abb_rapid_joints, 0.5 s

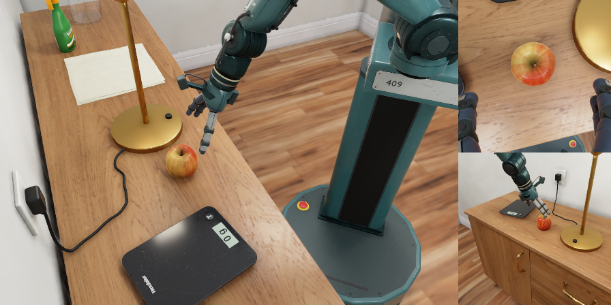R joints 9 65 43 106 -126 -9 -159, 343 -424 924, 24 -37 -90, -84 -55 0, 106, tips 0 -64 122, 10 63 123, -10 63 123. Torso joints 741. Camera 937 -134 1492, -67 -25 -70, -34 94 0
MoveAbsJ [8.9,65.3,43.5,106.0,-126.1,-9.2,-159.2], vmax, fine, tool0;
g_MoveTo 105.9;
Set_thumb [0.0,-64.0,122.1];
Set_index [9.7,62.8,123.4];
Set_middle [-9.7,62.8,123.4];
Set_torso [741.3];

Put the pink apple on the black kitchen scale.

MoveAbsJ [4.7,69.2,53.5,95.5,-129.0,-9.4,-156.1], vmax, fine, tool0;
g_MoveTo 99.4;
Set_thumb [0.0,-56.2,121.5];
Set_index [9.7,55.8,122.8];
Set_middle [-9.7,55.7,122.8];
